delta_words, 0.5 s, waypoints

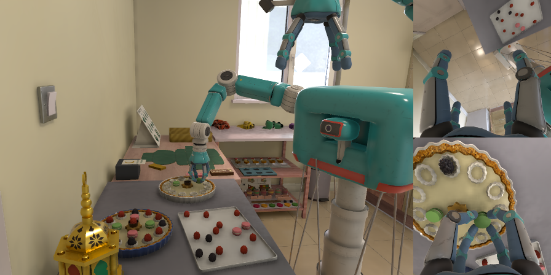R -22 444 1183, 0 100 0, 54 0 -84, 26, tips 0 -20 123, 21 0 123, 0 20 123, -19 0 123. L 191 -25 544, 0 100 0, -48 0 88, 126, tips 0 73 123, 73 0 123, 0 -73 123, -73 0 123. Base. Camera 1272, 1 21 98, 100 -2 0

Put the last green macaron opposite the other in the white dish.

R left 1 down 23 near 1 close 15t500503499i496500499m500494498r506500498 L right 0 tipaway 0 B500500500
